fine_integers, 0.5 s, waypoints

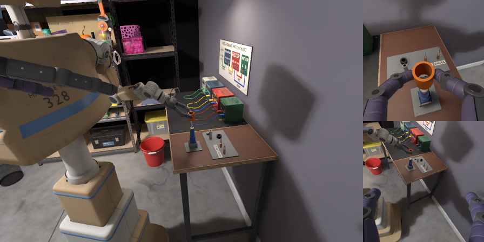R 347 -257 1390, 26 80 -54, 97 -24 11, 126, tips 0 -74 146, 0 74 147. L 412 353 1043, 81 8 -59, 11 -99 0, 25, tips 0 22 146, 0 -20 146. Base. Camera 565 -479 1468, -21 85 -48, 98 20 -7
34724,-25721,138959,-18322,-15311,-10975,12610,0,-7438,14612,0,7362,14674,41190,35286,104268,-27532,-1463,-14056,2532,0,2151,14564,0,-2040,14614,0,0,0

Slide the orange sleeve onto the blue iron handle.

34705,-25686,138980,-18348,-15341,-10974,12610,0,-7437,14613,0,7360,14675,41148,35408,99793,-27466,-1440,-14098,1032,0,798,14090,0,-121,13888,16,-22,-2
